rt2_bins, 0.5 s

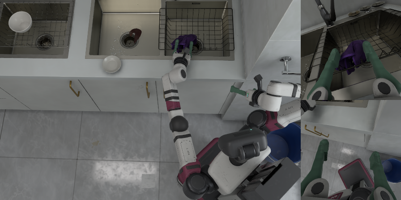R 237 -250 923, 60 -15 -79, -64 -68 -36, 100. L 628 -260 833, 58 -77 -27, -80 -60 0, 57. Camera 101 352 2344, 27 -18 -95, -68 -73 -5

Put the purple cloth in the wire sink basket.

0 128 128 128 128 128 128 0 110 145 152 128 128 127 56
